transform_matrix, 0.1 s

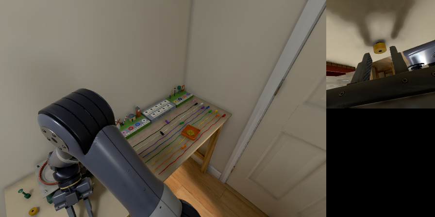R 311 199 811, -61 15 -78, -23 -97 -1, 37. Base. Camera 6 97 1428, 59 -52 -62, -66 -75 0
matrix: 0.759 -0.227 -0.610 0.311 -0.174 -0.974 0.146 0.199 -0.627 -0.005 -0.779 0.811; gripper: 0.037
base: 0.000 0.000 0.000

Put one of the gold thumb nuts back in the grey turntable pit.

matrix: 0.901 -0.192 -0.389 0.310 -0.175 -0.981 0.079 0.200 -0.397 -0.003 -0.918 0.818
